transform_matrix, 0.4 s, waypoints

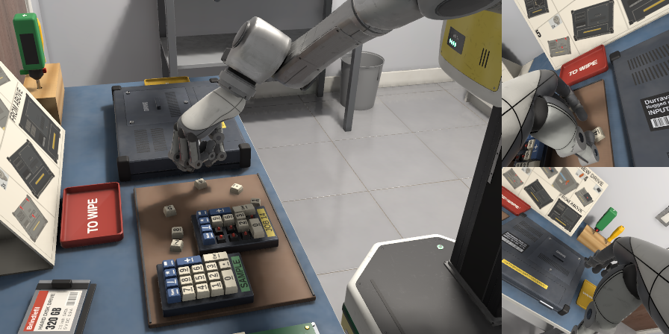R 562 -179 257, 0 0 -100, 100 0 0, 104, tips 9 -10 133, 25 112 135, 7 113 135, -11 113 131. L 714 144 48, 0 0 -100, -94 -35 0, 8, tips 17 -34 123, 18 -68 124, 7 -47 80, -11 -43 71. Camera 827 956 569, -21 -82 -54, -97 23 2
right matrix: 0.000 1.000 -0.001 0.562 1.000 0.000 -0.001 -0.179 -0.001 -0.001 -1.000 0.257; gripper: 0.104; thumb: 0.009 -0.010 0.133; index: 0.025 0.112 0.135; middle: 0.007 0.113 0.135; ring: -0.011 0.113 0.131
left matrix: 0.351 -0.936 -0.002 0.714 -0.936 -0.351 0.002 0.144 -0.003 0.001 -1.000 0.048; gripper: 0.008; thumb: 0.017 -0.034 0.123; index: 0.018 -0.068 0.124; middle: 0.007 -0.047 0.080; ring: -0.011 -0.043 0.071

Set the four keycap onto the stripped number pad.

right matrix: 0.000 1.000 -0.003 0.563 1.000 0.000 -0.001 -0.179 -0.001 -0.003 -1.000 0.257
left matrix: 0.333 -0.943 -0.003 0.714 -0.943 -0.333 -0.002 0.144 0.001 0.003 -1.000 0.015; thumb: 0.017 -0.036 0.123; index: 0.018 -0.066 0.124; middle: 0.007 -0.048 0.080
